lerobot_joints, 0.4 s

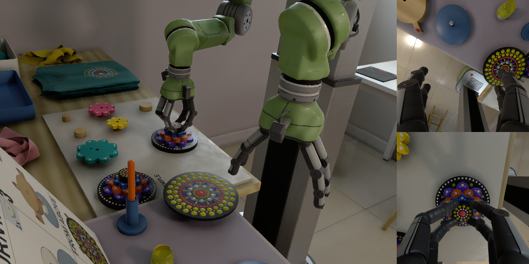R joints -30 -28 31 92 141 116 -12, 315 -62 843, 0 0 -100, -100 -5 0, 13, tips 20 -14 144, 18 15 145, -18 14 145, -18 -15 145. L joints 37 -34 81 57 131 133 -145, 368 413 985, 0 0 -100, 51 -86 0, 126, tips 18 74 147, 18 -74 147, -18 -74 147, -18 74 147. Torso joints 832. Base. Camera 764 781 1338, -47 -75 -47, -87 49 8
{"right_j1.pos": -30.0, "right_j2.pos": -28.5, "right_j3.pos": 31.2, "right_j4.pos": 92.2, "right_j5.pos": 141.2, "right_j6.pos": 116.3, "right_j7.pos": -11.8, "right_grip.pos": 10, "right_thumb_x.pos": 20.1, "right_thumb_y.pos": -14.0, "right_thumb_z.pos": 143.7, "right_index_x.pos": 18.4, "right_index_y.pos": 15.1, "right_index_z.pos": 145.1, "right_middle_x.pos": -18.4, "right_middle_y.pos": 14.0, "right_middle_z.pos": 144.8, "right_ring_x.pos": -18.4, "right_ring_y.pos": -15.2, "right_ring_z.pos": 145.1, "left_j1.pos": 36.8, "left_j2.pos": -33.8, "left_j3.pos": 81.5, "left_j4.pos": 57.4, "left_j5.pos": 131.3, "left_j6.pos": 132.6, "left_j7.pos": -145.2, "left_grip.pos": 100, "left_thumb_x.pos": 18.4, "left_thumb_y.pos": 74.0, "left_thumb_z.pos": 146.6, "left_index_x.pos": 18.4, "left_index_y.pos": -74.1, "left_index_z.pos": 146.5, "left_middle_x.pos": -18.4, "left_middle_y.pos": -74.1, "left_middle_z.pos": 146.5, "left_ring_x.pos": -18.4, "left_ring_y.pos": 74.1, "left_ring_z.pos": 146.5, "t1.pos": 831.9, "forward.pos": 0.0, "left.pos": 0.0, "turn_left.pos": 0.0}

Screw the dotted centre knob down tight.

{"right_j1.pos": -30.1, "right_j2.pos": -25.2, "right_j3.pos": 25.8, "right_j4.pos": 93.7, "right_j5.pos": 141.2, "right_j6.pos": 116.1, "right_j7.pos": 37.8, "right_grip.pos": 0, "right_thumb_x.pos": 17.9, "right_thumb_y.pos": 11.6, "right_thumb_z.pos": 129.1, "right_index_x.pos": 18.4, "right_index_y.pos": -26.4, "right_index_z.pos": 116.8, "right_middle_x.pos": -18.4, "right_middle_y.pos": -25.6, "right_middle_z.pos": 117.6, "right_ring_x.pos": -18.4, "right_ring_y.pos": 25.8, "right_ring_z.pos": 117.8, "left_j1.pos": 36.7, "left_j2.pos": -33.5, "left_j3.pos": 81.5, "left_j4.pos": 57.1, "left_j5.pos": 131.2, "left_j6.pos": 132.8, "left_j7.pos": -145.2, "left_grip.pos": 100, "left_thumb_x.pos": 18.4, "left_thumb_y.pos": 74.0, "left_thumb_z.pos": 146.6, "left_index_x.pos": 18.4, "left_index_y.pos": -74.1, "left_index_z.pos": 146.5, "left_middle_x.pos": -18.4, "left_middle_y.pos": -74.1, "left_middle_z.pos": 146.5, "left_ring_x.pos": -18.4, "left_ring_y.pos": 74.1, "left_ring_z.pos": 146.5, "t1.pos": 831.2, "forward.pos": 0.1, "left.pos": 0.0, "turn_left.pos": 0.0}
